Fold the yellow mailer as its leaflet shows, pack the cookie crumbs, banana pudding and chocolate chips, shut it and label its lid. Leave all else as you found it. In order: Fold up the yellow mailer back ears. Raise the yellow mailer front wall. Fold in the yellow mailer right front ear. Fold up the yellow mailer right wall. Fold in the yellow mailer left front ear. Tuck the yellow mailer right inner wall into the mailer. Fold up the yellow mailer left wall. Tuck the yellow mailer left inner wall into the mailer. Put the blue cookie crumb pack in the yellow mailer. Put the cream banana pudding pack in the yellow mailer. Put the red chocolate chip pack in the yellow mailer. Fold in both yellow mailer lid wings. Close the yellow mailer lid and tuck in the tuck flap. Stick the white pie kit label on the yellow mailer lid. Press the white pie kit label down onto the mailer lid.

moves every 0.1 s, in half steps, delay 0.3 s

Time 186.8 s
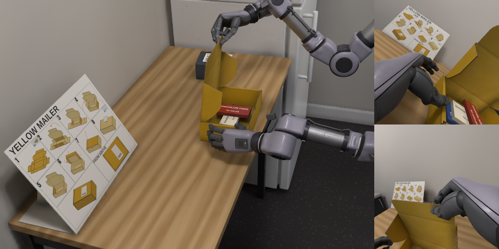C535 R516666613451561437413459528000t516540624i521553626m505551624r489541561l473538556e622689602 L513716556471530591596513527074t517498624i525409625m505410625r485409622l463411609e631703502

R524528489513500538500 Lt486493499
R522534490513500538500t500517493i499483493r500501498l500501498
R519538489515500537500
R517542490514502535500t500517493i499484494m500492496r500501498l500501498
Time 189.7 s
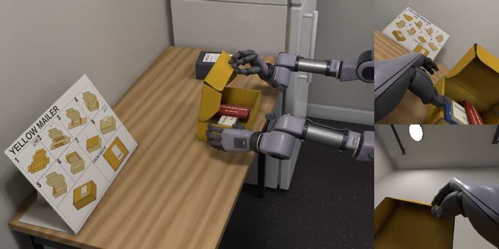C535 R528689608409505459493400502008t515537624i521557626m505565628r488543556l472540551e650700612 L512716556470530591595514527070t515494625i525409625m505410625r485409622l463411609e631703502

R524444496484492465500t500488500i501510500m500509497r500499505l500499504 Lt485513496
R530448498484492465500t500489501i501510501m500512499r500499505l500499504
R530452499484492464500t500489500i501510500m500512500r500499504l500499503
R529450500484492464500t500489500i501510500m500510502l500499502
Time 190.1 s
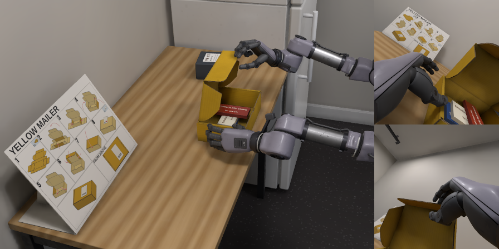C535 R533679606416524451467406510034t515522624i523571625m505572623r489541562l473539556e657702604 L512716556470530590595514527072t515496625i525409625m505410625r485409622l463411609e631703502

R516456506482494464500t500491500i501509500m500507502
R495470513482496464500t500495500m500503502 Lt486511495
R479480516484498465500
R475482518484498465500
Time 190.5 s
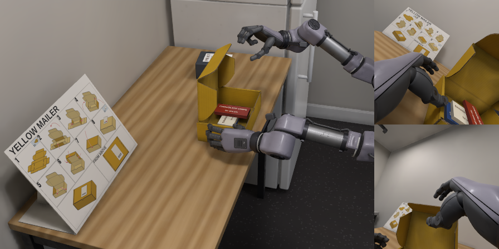C535 R538669606427538443444419518061t515509624i524584625m505586624r489540566l473538559e654702598 L512716556470530590595514527072t515496625i525409625m505410625r485409622l463411609e631703503

R475484518484498465500 Lt487508496
R475484518483498466500
R472484517483498466500 Lt487509496
R472488517484498465500
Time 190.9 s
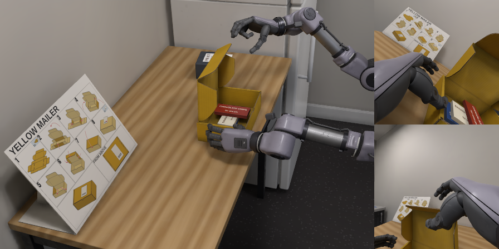C535 R533665610440548436424440526064t515507624i524587626m505587625r489540566l473538559e643699601 L513716556470530590595514527072t515496623i525409625m505410625r485409622l463411609e631703503

R472492517485498467500
R472498517485498467500
R472504517484498465500
R474514516484498465500
